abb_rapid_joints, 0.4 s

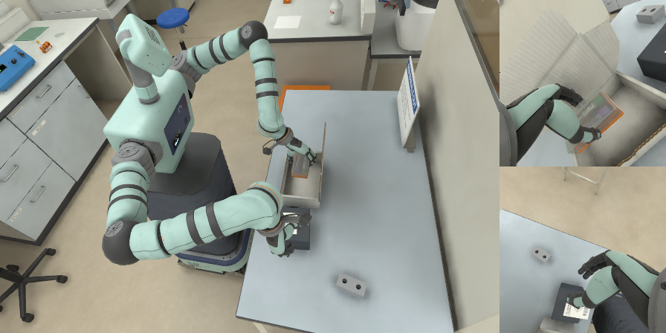R joints 99 85 -78 88 -109 105 -71, 558 -354 1086, 39 57 -72, -24 -69 -68, 40, tips 12 13 105, 18 65 106, 3 66 105. L joints 123 31 -117 101 -130 60 -88, 528 3 925, 0 1 -100, -100 3 0, 52, tips 13 -10 104, 17 -74 105, 3 -75 105. Torso joints 223. Base. Camera 620 -648 1762, -25 57 -78, 96 22 -16
T_ROB_R: MoveAbsJ [99.5,84.6,-77.7,88.2,-109.4,104.9,-71.2], vmax, fine, tool0;
T_ROB_R: g_MoveTo 39.8;
T_ROB_R: Set_thumb [12.5,13.2,104.6];
T_ROB_R: Set_index [17.6,65.4,105.6];
T_ROB_R: Set_middle [3.3,65.8,105.5];
T_ROB_L: MoveAbsJ [122.7,31.1,-117.5,101.4,-129.6,60.0,-88.1], vmax, fine, tool0;
T_ROB_L: g_MoveTo 52.2;
T_ROB_L: Set_thumb [13.4,-10.0,104.3];
T_ROB_L: Set_index [17.4,-74.3,105.3];
T_ROB_L: Set_middle [3.4,-75.1,105.2];
Set_torso [223.3];
Set_base [0.0,0.0,0.0];

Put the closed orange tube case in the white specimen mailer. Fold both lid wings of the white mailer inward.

T_ROB_R: MoveAbsJ [99.5,84.6,-77.6,88.3,-109.3,104.9,-71.1], vmax, fine, tool0;
T_ROB_R: g_MoveTo 40.0;
T_ROB_R: Set_thumb [12.6,12.6,104.6];
T_ROB_R: Set_index [17.5,65.5,105.6];
T_ROB_R: Set_middle [3.4,66.2,105.4];
T_ROB_L: MoveAbsJ [120.6,28.1,-117.7,98.1,-130.8,60.5,-86.3], vmax, fine, tool0;
T_ROB_L: g_MoveTo 37.5;
T_ROB_L: Set_thumb [14.4,-39.9,97.4];
T_ROB_L: Set_index [17.3,-53.6,103.4];
T_ROB_L: Set_middle [4.0,-65.0,104.2];
Set_base [-0.1,-0.2,0.0];
